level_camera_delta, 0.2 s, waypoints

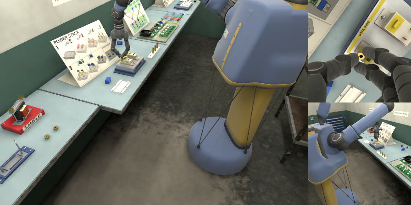R -200 651 1296, 1 100 0, 98 -1 19, 0, tips 0 -12 175, 15 14 178, -15 0 174. Base. Camera 1579, 2 63 77, 100 -3 0

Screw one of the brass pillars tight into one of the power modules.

R497500501501552500501t500514493i500484493m500496498 B500500500
